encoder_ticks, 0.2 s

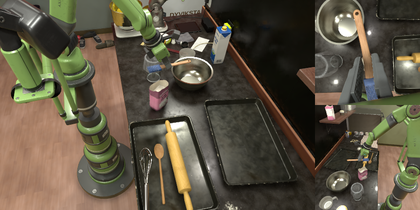R joints 29 14 124 28 28 108, 368 -143 998, 43 3 -90, 8 -100 1, 18. Camera 123 -817 1591, 19 63 -76, 96 -28 1
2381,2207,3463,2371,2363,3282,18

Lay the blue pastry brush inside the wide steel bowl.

2285,2261,3416,2362,2327,3375,8
